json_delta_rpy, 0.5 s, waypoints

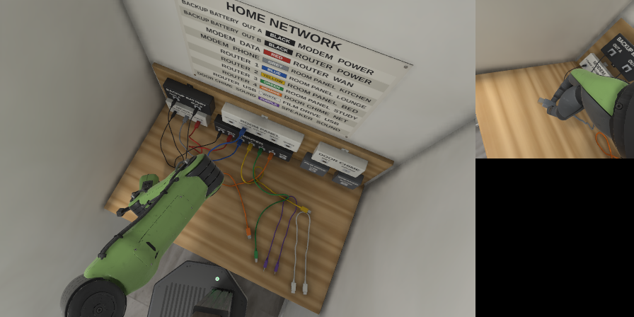R 177 -477 906, 0 6 -100, 33 -94 -6, 2, tips 17 34 124, 17 58 125, 7 45 62, -10 43 55. Base. Camera -181 -280 2063, 5 -31 -95, -99 -16 -1

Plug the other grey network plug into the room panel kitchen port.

{"arm": {"position": {"x": 2.0, "y": -1.3, "z": 16.0}, "rotation": {"roll": -5.0, "pitch": 1.9, "yaw": -4.0}, "grip": 0.00, "thumb": {"thumb_x": 1.5, "thumb_y": 17.3, "thumb_z": -6.0}, "index": {"index_x": 2.0, "index_y": -16.0, "index_z": -6.0}, "middle": {"middle_x": 0.0, "middle_y": -0.2, "middle_z": 0.9}, "ring": {"ring_x": -0.2, "ring_y": -0.4, "ring_z": 0.4}}}
